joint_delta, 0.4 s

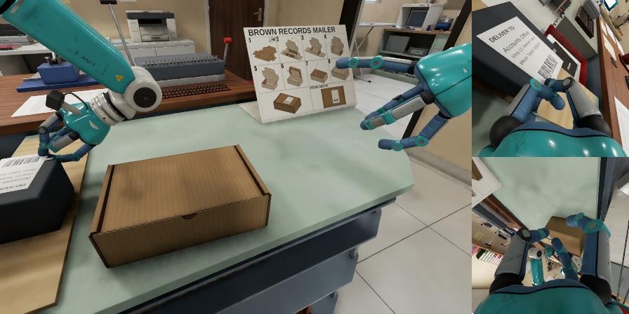R joints 45 33 -34 97 -113 70 72, 520 -78 911, 26 63 -74, -92 38 0, 10, tips 0 -12 123, 39 0 123, 0 12 123, -95 0 108. L joints 80 41 -124 63 -81 104 160, 393 473 830, -61 66 -43, -22 38 90, 0, tips 0 -3 119, -17 0 87, 0 -11 121, -53 0 123. Torso joints 438. Base. Head 17 33. Camera 162 26 1050, 80 24 -55, 29 -96 0

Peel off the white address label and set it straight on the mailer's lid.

R500500500499500500500499t500499500i500500500m500499501r500500500 L541536502566508519519500t500482484m500517489r500500500 B500500500
